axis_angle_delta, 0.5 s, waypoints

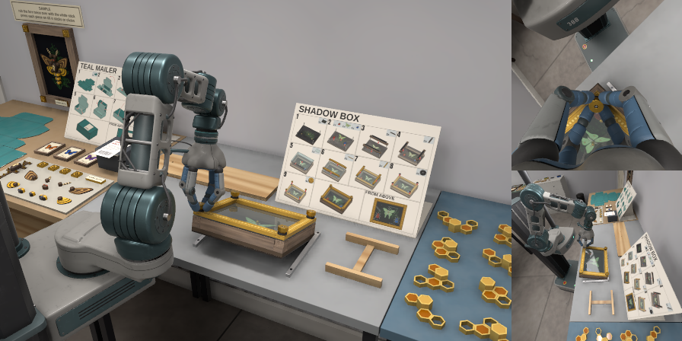R 354 -35 130, -33 -13 -93, 91 24 -35, 17, tips 0 -19 157, 18 0 157, 0 18 157, -18 0 157. Base. Camera -345 -940 846, 62 62 -48, 69 -72 -4

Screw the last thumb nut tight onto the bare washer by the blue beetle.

position: -1.5 -0.5 -1.9; rotation: 0.26 -0.96 -0.04 7.0; gripper: 0.3; thumb: 0.0 2.6 -1.5; index: -3.6 -0.2 -2.5; middle: 0.0 -3.5 -2.5; ring: 3.7 -0.2 -2.7
base: 0.0 0.0 0.0
